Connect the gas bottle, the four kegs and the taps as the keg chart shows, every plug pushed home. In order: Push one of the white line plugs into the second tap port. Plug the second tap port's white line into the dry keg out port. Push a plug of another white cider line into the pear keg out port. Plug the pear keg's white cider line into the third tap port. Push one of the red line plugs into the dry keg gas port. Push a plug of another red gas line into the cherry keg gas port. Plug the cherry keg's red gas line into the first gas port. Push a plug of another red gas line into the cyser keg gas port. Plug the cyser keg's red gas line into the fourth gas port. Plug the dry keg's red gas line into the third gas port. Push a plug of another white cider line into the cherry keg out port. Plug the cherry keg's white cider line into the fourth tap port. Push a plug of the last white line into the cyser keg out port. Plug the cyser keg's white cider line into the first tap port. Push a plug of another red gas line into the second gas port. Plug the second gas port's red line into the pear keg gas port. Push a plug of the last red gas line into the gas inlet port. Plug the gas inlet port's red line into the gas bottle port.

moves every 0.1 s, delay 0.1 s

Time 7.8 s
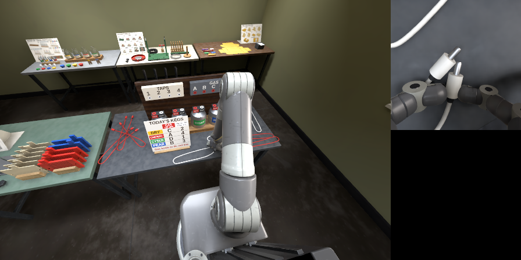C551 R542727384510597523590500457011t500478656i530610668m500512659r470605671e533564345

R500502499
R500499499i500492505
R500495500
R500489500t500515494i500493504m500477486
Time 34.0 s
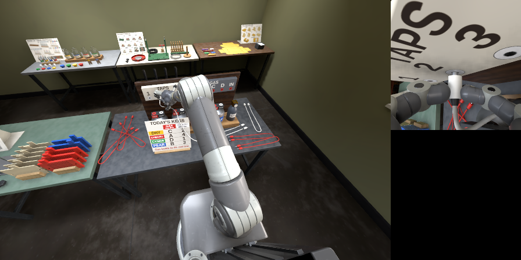C551 R432654453429547551558581507011t500481658i530595677m500515659r470596676e498564339

R499500508
R498500510
R498500511
R498500509
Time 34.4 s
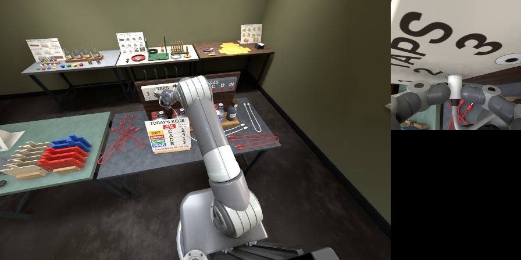C551 R431654455429548551558581507011t500481658i530595677m500515659r470596676e498566340

R499499509
hold
R499500505
R500500502
R500500501
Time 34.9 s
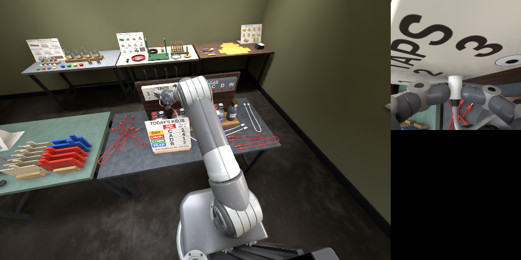C551 R431654455429547551559581507011t500481658i530595677m500515659r470596676e498566340

hold
hold
R500500500t500513492i500503498m500479488r500502499
R500500499t500505496i500514492m500491494r500513493
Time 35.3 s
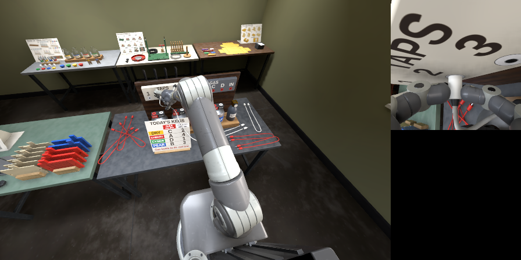C551 R431654454429547552558581507011t500481658i530595677m500515659r470596676e498565339

R500500499t500495500i500517491m500504499r500517490
R500500498t500492501i500522486m500509500r500520487
R500499497t500491501i500518487m500510501r500520485
R501499498t500494500i500513490m500508501r500518485
